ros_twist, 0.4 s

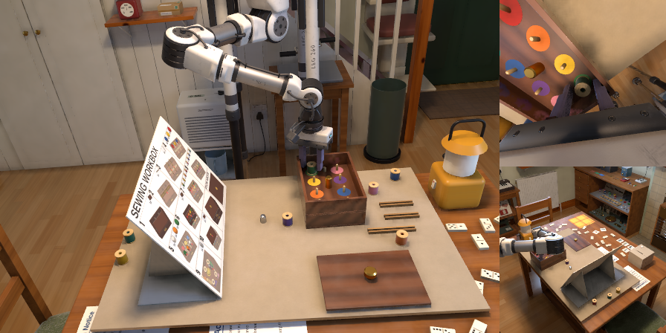R 582 92 102, 0 0 -100, -49 -87 -1, 39. Base. Camera 1589 -32 789, -83 -5 -56, 1 100 -9

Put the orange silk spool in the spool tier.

twist: {linear: {x: 0.000, y: 0.000, z: 0.010}, angular: {x: 0.00, y: 0.00, z: 0.00}}
gripper: {position: 0.034}
cmd_vel: {linear: {x: 0.000, y: 0.000}, angular: {z: 0.000}}
